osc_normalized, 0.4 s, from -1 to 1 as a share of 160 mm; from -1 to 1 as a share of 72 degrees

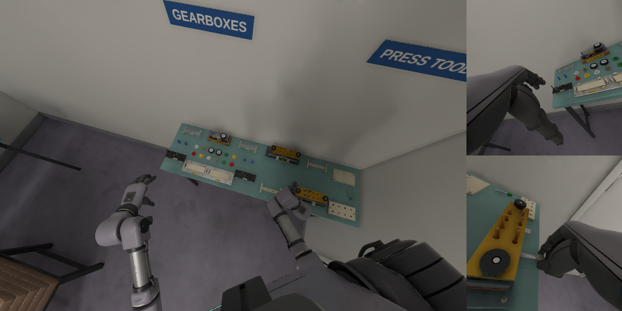R 131 -372 38, 0 -17 -98, -81 -58 10, 1, tips 14 37 124, 21 59 126, 5 47 123, -12 43 56, -28 40 51. L 434 277 231, 21 -9 -97, -94 24 -22, 96, tips 15 12 123, 26 -105 124, 5 -106 125, -16 -106 122, -40 -102 103. Base. Camera 212 -19 932, 34 -12 -93, -35 -94 0

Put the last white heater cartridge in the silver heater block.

[0.136, -0.103, 0.005, -0.027, -0.033, 0.004, 1.00, 0.003, -0.007, 0.004, 0.000, 0.000, 0.000, 0.000, 0.000, 0.000, 0.000, 0.000, 0.000, 0.000, 0.000, 0.000, 0.000, 0.000, 0.000, 0.000, 0.000, 0.000, -1.00, 0.000, 0.000, 0.000, 0.000, 0.000, 0.000, 0.000, 0.000, 0.000, 0.000, 0.000, 0.000, 0.000, 0.000, 0.000, 0.000, 0.000, 0.000]
